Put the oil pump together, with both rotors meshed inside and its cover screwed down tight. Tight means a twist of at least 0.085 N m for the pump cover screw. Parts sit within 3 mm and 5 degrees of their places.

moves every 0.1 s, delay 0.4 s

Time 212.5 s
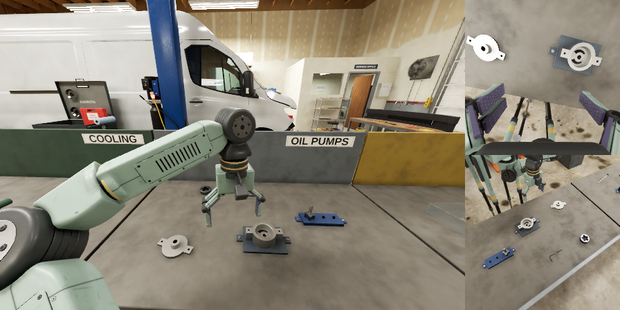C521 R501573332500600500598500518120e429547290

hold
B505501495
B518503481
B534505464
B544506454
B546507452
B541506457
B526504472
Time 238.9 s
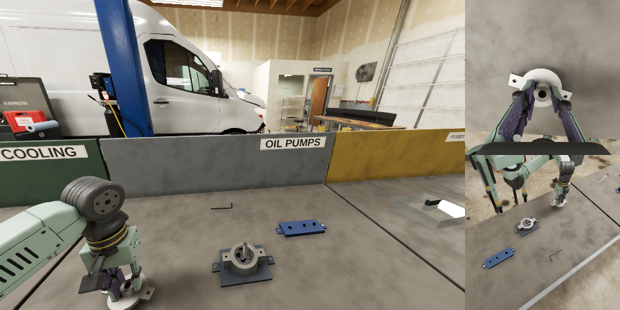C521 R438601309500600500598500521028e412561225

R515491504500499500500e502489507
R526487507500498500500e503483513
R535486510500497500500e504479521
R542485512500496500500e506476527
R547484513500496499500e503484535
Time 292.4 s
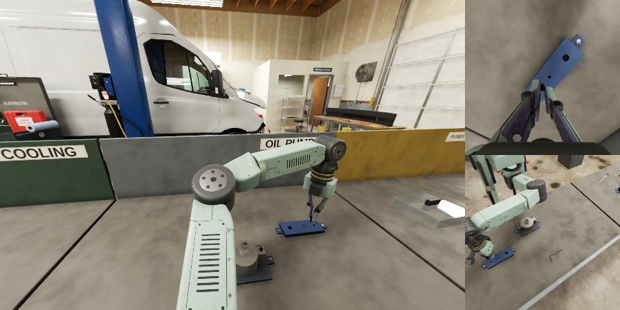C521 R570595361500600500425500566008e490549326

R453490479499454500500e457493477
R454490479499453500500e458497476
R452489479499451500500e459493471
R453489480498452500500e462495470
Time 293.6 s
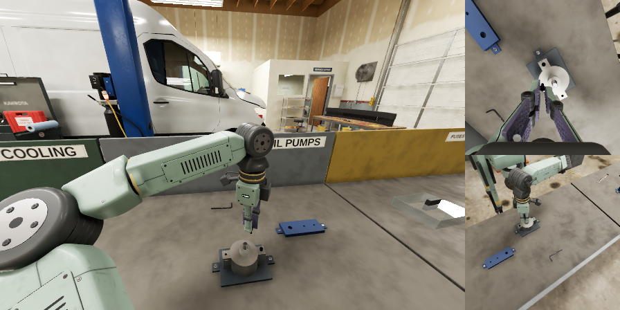C521 R509581334500600501468501405008e435542293

R492523497499486501500
R498526499500488500500e495505496
R499521500500493500500
R500514500
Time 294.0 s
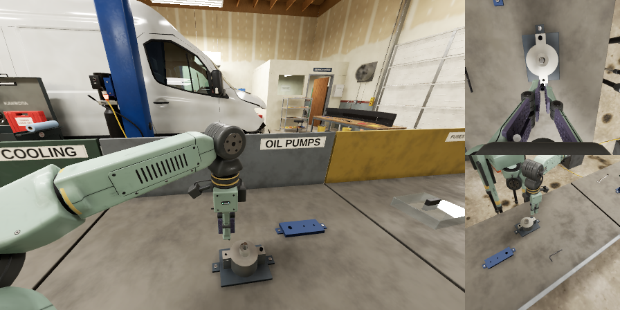C521 R495581328501600500508500400008e426539274

R500507500
hold
hold
hold
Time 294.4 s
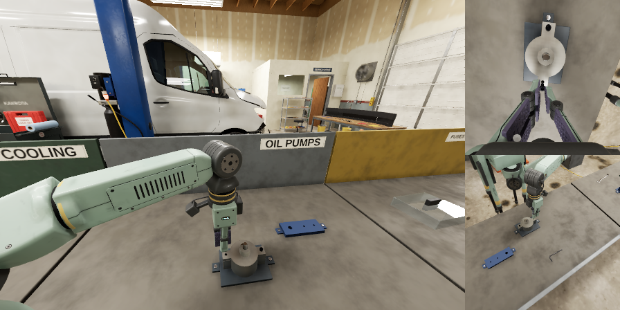C521 R494591327500600499522499403008e424540272

R500502500e498505502
R500504500e496510505
R500505500e495513507
R501504500e496511507
R501504499e497508504
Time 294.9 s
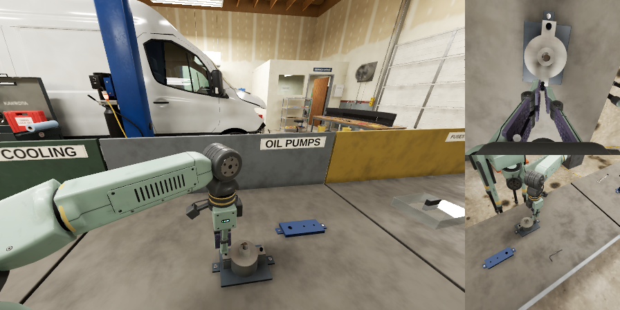C521 R494592327500600500522500402008e424541272

R500505500
R500505500
R500504500
hold
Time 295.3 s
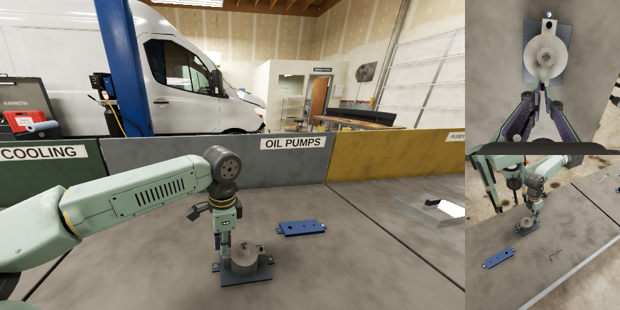C521 R494594327500600500522500402008e422545274

R500501500
hold
hold
R500501501500524500500
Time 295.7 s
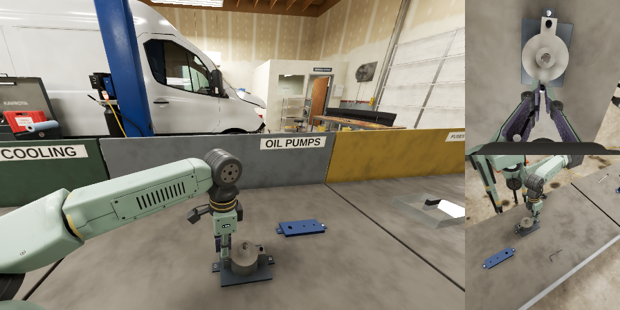C521 R494595327500600500522500402008e422546275

R500500503500549500500
R501500503500558499500
R501500503500560499500e498520514
R502500503500560500500e500504505
R502500502500560500500e501501503
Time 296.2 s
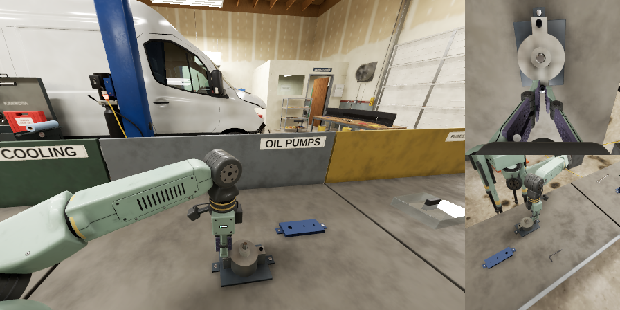C521 R494596328500600500498500400008e421548276

R503500501500559499500e501504504
R503500501500560499500e501500502
R503500500500560500500e501499502
R503500499500559500500e501503504
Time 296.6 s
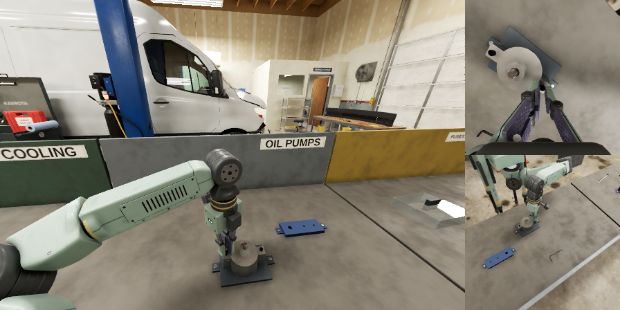C521 R495596329500600500421499439008e420556282

R503500499500560500500e500501502
R502500498500560499500e500499499
R502500498500559499500e500502501
R501500497500560500500e501501501
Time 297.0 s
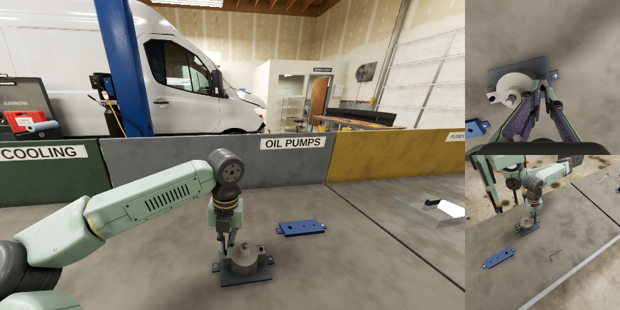C521 R496596329500600500403500523008e421556283

R501500497500559500500e500497498
R500500497500560500500e500497497
R499500497500559500500e499502499
R499500497500559500500e499504500
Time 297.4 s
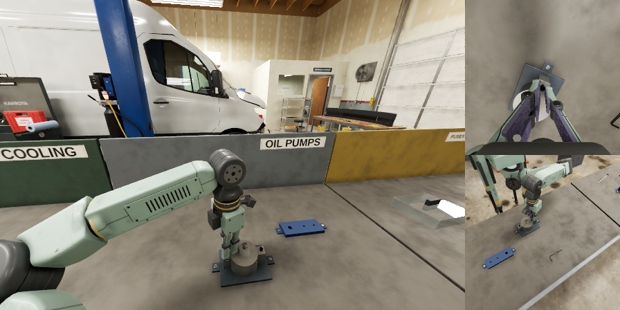C521 R497596328500600500457500590008e421557284

R498500498500559500500e500501499
R498500498500560500500e499497496
R497500499500559500500e499500498
R497500499500559501500e499502500
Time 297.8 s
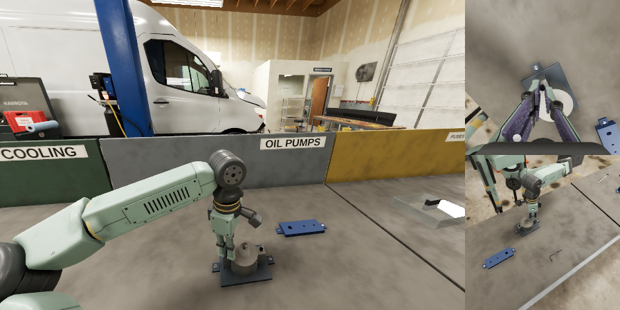C521 R497596327500600500543500590008e421557283

R497500500500559501500e499501499
R497500501500559500500e499508503
R497500501500559500500e499510504
R498500502500556500500e499510505
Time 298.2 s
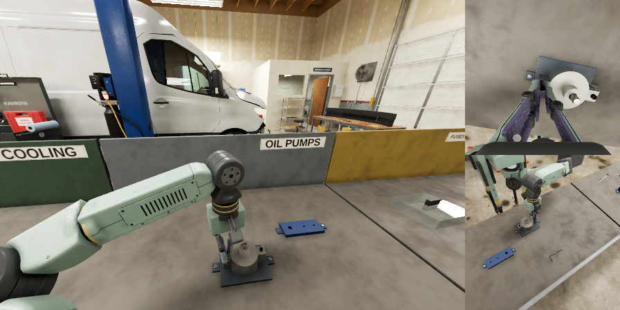C521 R496596326501600500597500522008e420558282

R499500501500535500500
R500500501500513500500
R500500500
hold
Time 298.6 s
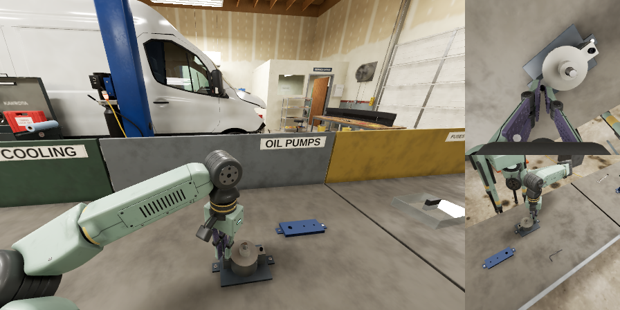C521 R495596326500600500579500439008e420560283

R500500500500499500510
R500500500500499500507
hold
hold
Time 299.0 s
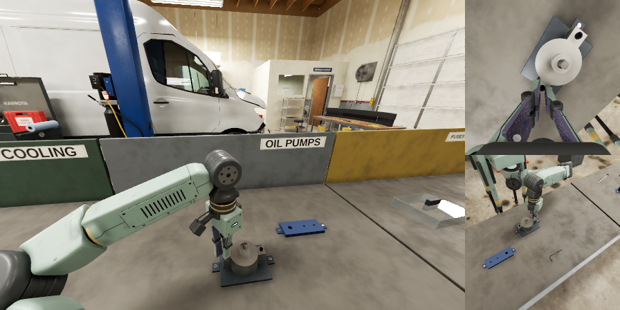C521 R494596327500600500565500424008e420563285

R500500500500496500500
R501500500500476500500
R503499500500453500500e502472485
R503499500500443500500
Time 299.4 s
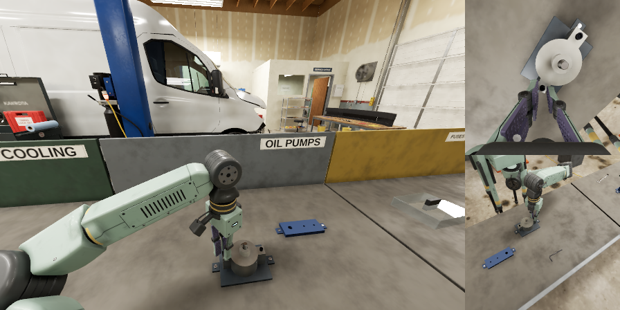C521 R494596327500600500565500424015e420562285

R502500500500441500500
R502500501500441500500e504480489
R501500501500441500500e502495498
R502500501500441500500e501499501
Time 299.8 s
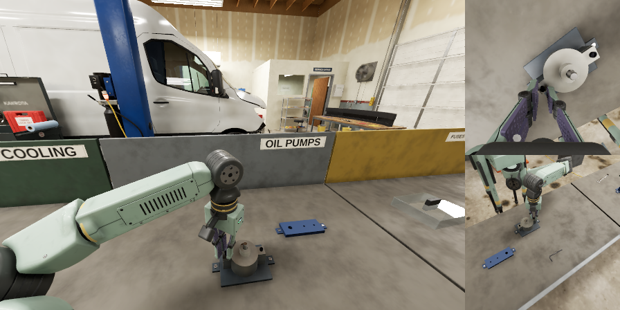C521 R495596327500600500593500462015e420557281

R502500501500441500500e501499501
R501499501501441500500e500500501
R501500501500441500500e499503502
R500500502500440500500e500504504
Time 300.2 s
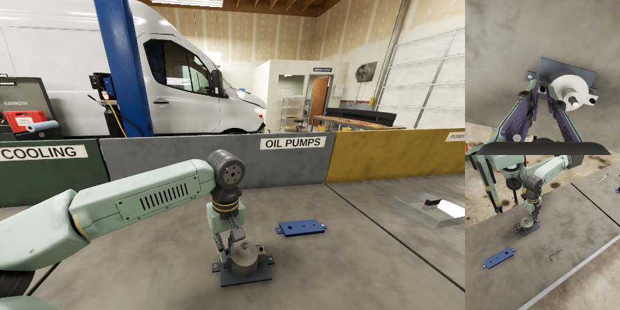C521 R496596327500600499588500548015e422548277

R500500502500441500500e500502502
R500500502500441500500e500501501
R499500501500440500500e501498499
R499500501500441500500e500499499
